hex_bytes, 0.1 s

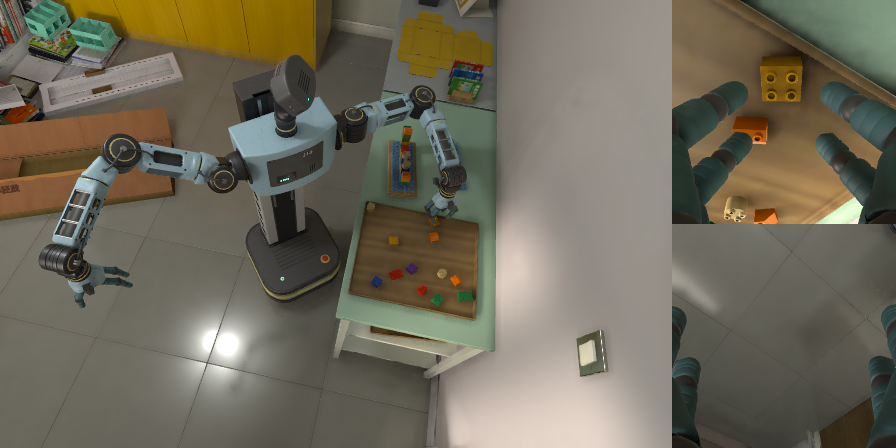R -618 1130 382, 0 100 0, 88 0 47, 112, tips 19 -66 131, 19 66 131, -19 66 131, -19 -66 131. L 465 1287 756, 4 99 -11, 95 0 31, 42, tips 19 29 131, 19 -29 131, -19 -29 131, -19 29 131. Base. Camera 1358, 5 88 48, 100 -5 0

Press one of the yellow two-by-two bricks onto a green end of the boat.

8008008008008008000008008008008008008008008008008008008008087FD8008008008009F6800800800800800800800800800800800800800800800
